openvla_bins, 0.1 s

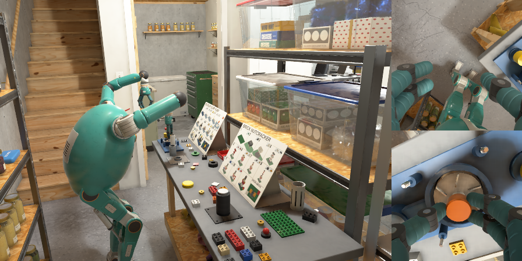R -184 37 2107, 2 96 29, 4 -29 96, 21, tips 0 -19 145, 12 19 146, -12 19 146. L -373 -180 2283, 3 96 27, 87 11 -49, 55, tips 0 37 146, 12 -35 146, -12 -35 146. Base. Camera 683, -3 -96 -27

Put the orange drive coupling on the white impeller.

128 130 129 128 128 128 14 128 128 128 128 128 128 128 128 128 128 128 128 128 128 128 112 128 128 128 128 128 128 128 128 128 128 128 128
